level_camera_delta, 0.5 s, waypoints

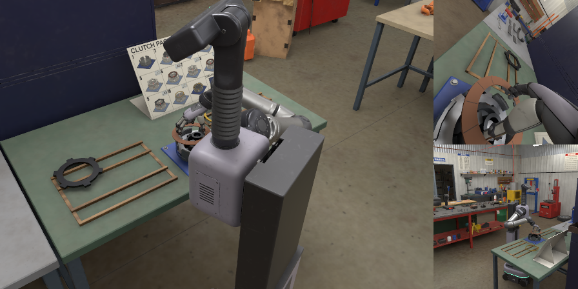R -65 822 1101, -1 100 0, -98 -1 -20, 74, tips 14 1 106, 20 87 103, 6 88 106, -8 34 55. Base. Camera 928, 1 62 78, 100 -2 0

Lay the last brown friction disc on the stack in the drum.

R518516512500500499507t502461481i505498502m494529487r500500500 B500500500
